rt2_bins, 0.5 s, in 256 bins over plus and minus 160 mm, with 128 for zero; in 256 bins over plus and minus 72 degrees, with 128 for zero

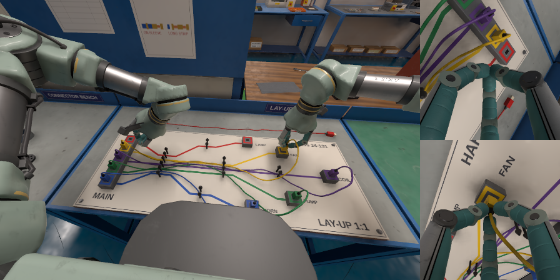R 499 -230 906, 0 1 -100, -100 -1 0, 9, tips 0 -11 147, 12 7 147, -11 6 147. L 447 284 933, 10 64 -76, 12 76 64, 0, tips 0 7 146, 7 -4 147, -6 -4 147. Base. Camera 104 8 1341, 66 7 -75, 10 -99 0

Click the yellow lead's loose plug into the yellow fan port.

0 128 129 118 127 128 128 255 128 137 123 115 120 120 140 121 120 128 128 128 128 128 128 255 128 128 128 128 128 128 128 128 128 128 128 128
